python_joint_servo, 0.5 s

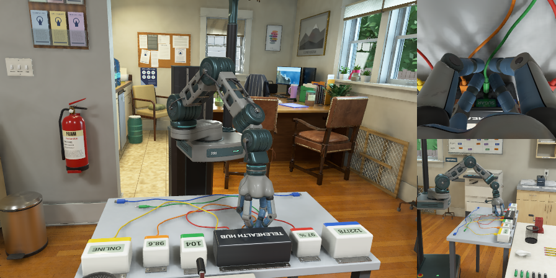R joints 60 -74 47 92 7 30 -21, 615 -65 34, 20 -6 -98, 85 51 15, 17, tips 0 -17 158, 18 0 158, 0 19 158, -18 0 158. Torso joints 577. Base. Camera 1267 -503 509, -89 37 -26, 38 92 3
arm.servo_j([1.055, -1.295, 0.819, 1.608, 0.118, 0.528, -0.358])
arm.gripper.move(0.017)
arm.move_thumb(0.000, -0.017, 0.158)
arm.move_index(0.018, 0.000, 0.158)
arm.move_middle(0.000, 0.019, 0.158)
arm.move_ring(-0.018, 0.000, 0.158)
torso.move(0.577)
base.move(0.000, 0.000, 0.000)

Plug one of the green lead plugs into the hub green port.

arm.servo_j([1.040, -1.267, 0.833, 1.578, 0.114, 0.544, -0.369])
arm.gripper.move(0.000)
arm.move_thumb(0.000, -0.011, 0.155)
arm.move_index(0.009, 0.000, 0.154)
arm.move_middle(0.000, 0.010, 0.154)
arm.move_ring(-0.009, 0.000, 0.154)
